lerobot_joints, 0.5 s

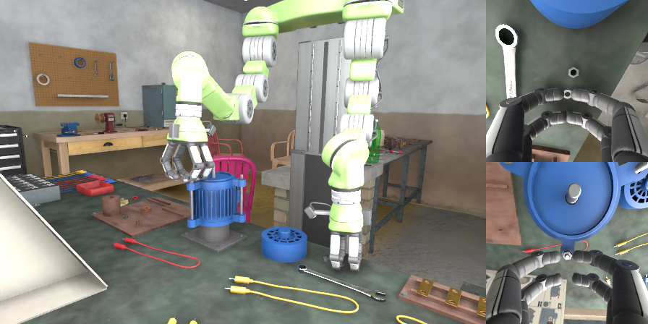R joints -21 34 20 59 126 138 52, 614 0 173, 8 0 -100, -10 99 0, 15, tips 19 -15 130, 18 16 131, -18 15 130, -18 -15 130. L joints 17 -22 59 55 31 -111 34, 431 330 0, -2 8 -100, -97 -26 0, 8, tips 18 12 131, 18 -12 131, -18 -6 130, -18 6 130. Torso joints 803. Base. Camera 1076 573 356, -75 -64 -18, -65 76 1
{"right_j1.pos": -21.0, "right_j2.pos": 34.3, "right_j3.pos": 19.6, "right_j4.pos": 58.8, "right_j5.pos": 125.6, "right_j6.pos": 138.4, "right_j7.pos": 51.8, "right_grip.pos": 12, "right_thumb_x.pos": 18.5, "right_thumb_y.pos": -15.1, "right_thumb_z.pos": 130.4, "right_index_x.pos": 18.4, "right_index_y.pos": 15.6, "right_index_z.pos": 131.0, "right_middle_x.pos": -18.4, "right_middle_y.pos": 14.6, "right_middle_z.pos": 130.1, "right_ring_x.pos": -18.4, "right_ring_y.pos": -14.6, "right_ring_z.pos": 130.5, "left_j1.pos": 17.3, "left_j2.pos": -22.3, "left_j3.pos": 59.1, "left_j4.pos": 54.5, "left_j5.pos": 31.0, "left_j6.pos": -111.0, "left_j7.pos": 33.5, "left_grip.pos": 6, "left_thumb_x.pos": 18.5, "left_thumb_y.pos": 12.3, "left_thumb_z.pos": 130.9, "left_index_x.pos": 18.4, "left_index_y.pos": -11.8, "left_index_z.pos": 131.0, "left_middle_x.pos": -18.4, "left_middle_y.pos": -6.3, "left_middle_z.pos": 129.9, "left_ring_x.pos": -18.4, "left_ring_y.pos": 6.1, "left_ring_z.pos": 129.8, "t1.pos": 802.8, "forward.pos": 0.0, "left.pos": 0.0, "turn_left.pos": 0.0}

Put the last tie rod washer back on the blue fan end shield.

{"right_j1.pos": -20.4, "right_j2.pos": 31.0, "right_j3.pos": 28.2, "right_j4.pos": 51.6, "right_j5.pos": 131.8, "right_j6.pos": 137.6, "right_j7.pos": -12.6, "right_grip.pos": 11, "right_thumb_x.pos": 18.5, "right_thumb_y.pos": -14.8, "right_thumb_z.pos": 130.2, "right_index_x.pos": 18.4, "right_index_y.pos": 15.4, "right_index_z.pos": 130.8, "right_middle_x.pos": -18.4, "right_middle_y.pos": 14.0, "right_middle_z.pos": 129.8, "right_ring_x.pos": -18.4, "right_ring_y.pos": -14.9, "right_ring_z.pos": 130.6, "left_j1.pos": 17.3, "left_j2.pos": -22.2, "left_j3.pos": 59.0, "left_j4.pos": 54.5, "left_j5.pos": 30.9, "left_j6.pos": -110.9, "left_j7.pos": 33.5, "left_grip.pos": 0, "left_thumb_x.pos": 18.5, "left_thumb_y.pos": 8.3, "left_thumb_z.pos": 128.4, "left_index_x.pos": 18.4, "left_index_y.pos": -5.3, "left_index_z.pos": 128.3, "left_middle_x.pos": -18.4, "left_middle_y.pos": -3.1, "left_middle_z.pos": 128.3, "left_ring_x.pos": -18.4, "left_ring_y.pos": 3.0, "left_ring_z.pos": 128.2, "t1.pos": 802.7, "forward.pos": 0.2, "left.pos": 0.1, "turn_left.pos": 0.0}
